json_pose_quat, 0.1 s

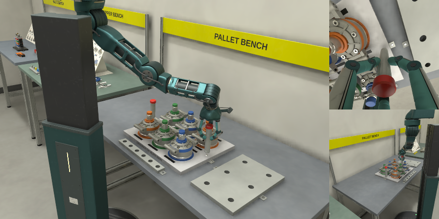R 132 -537 106, 0 0 -100, -100 -9 0, 19, tips 0 -18 152, 16 9 152, -15 9 152. Base. Camera -1043 -757 764, 85 32 -41, 36 -93 2
{"arm": {"position": [0.132, -0.537, 0.106], "rotation": [0.000, 0.737, -0.676, -0.001], "gripper": 0.019, "thumb": [0.000, -0.018, 0.152], "index": [0.016, 0.009, 0.152], "middle": [-0.015, 0.009, 0.152]}, "base": [0.000, 0.000, 0.000]}

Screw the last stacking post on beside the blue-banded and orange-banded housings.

{"arm": {"position": [0.133, -0.537, 0.106], "rotation": [0.001, 0.737, -0.675, 0.000], "gripper": 0.004, "thumb": [0.000, 0.004, 0.139], "index": [-0.012, -0.007, 0.132], "middle": [0.013, -0.007, 0.133]}}
